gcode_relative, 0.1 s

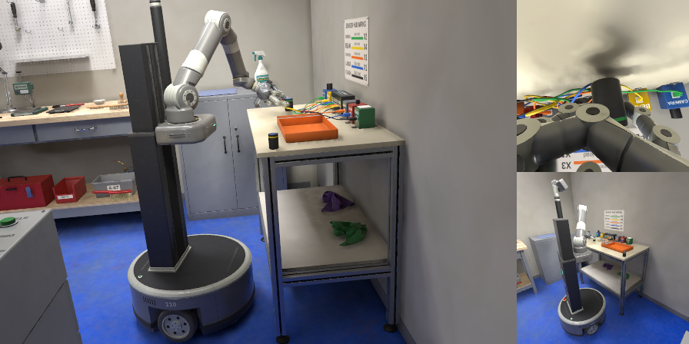R 465 517 922, 85 9 -51, 0 98 17, 38, tips 0 -23 168, 30 -51 59, 0 38 183, -30 -53 56. Base. Camera 694 -1805 1274, -17 94 -30, 99 15 -8

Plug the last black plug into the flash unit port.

G91 G1 X0.2 Y1.2 Z-3.7 A0.0 B0.0 C0.0 S22.4
